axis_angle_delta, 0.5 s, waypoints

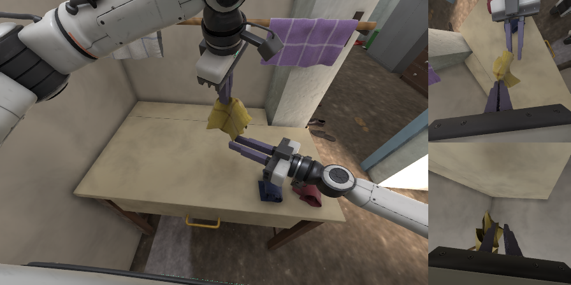R 479 -26 987, 50 85 -14, -86 50 0, 22. L 527 16 1111, 39 -4 -92, -84 40 -37, 3. Base. Head 6 49. Camera 148 8 1358, 66 7 -75, 10 -100 0

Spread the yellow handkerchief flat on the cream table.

right position: 0.7 1.1 0.0; rotation: -0.78 0.34 -0.52 0.1
left position: -0.1 0.0 0.0; gripper: 0.5
base: 0.0 0.0 0.0
head: 0.1 -0.6
